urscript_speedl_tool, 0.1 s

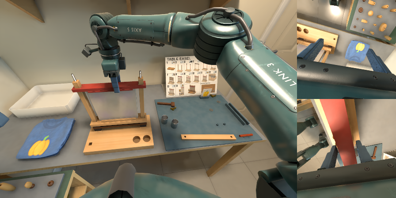R -128 265 385, 0 100 0, -9 0 100, 47. L -340 167 122, 0 100 0, -99 0 -17, 110. Base. Camera 576, 0 66 75, 100 0 0

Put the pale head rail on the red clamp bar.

speedl(in_tool([-0.001, -0.004, -0.058, 0.00, 0.00, 0.00]), a=5) # right
rq_move(145) # right
speedl(in_tool([0.000, 0.000, 0.000, 0.00, 0.00, 0.00]), a=5) # left
rq_move(0) # left
set_base([0.000, 0.000, 0.00])
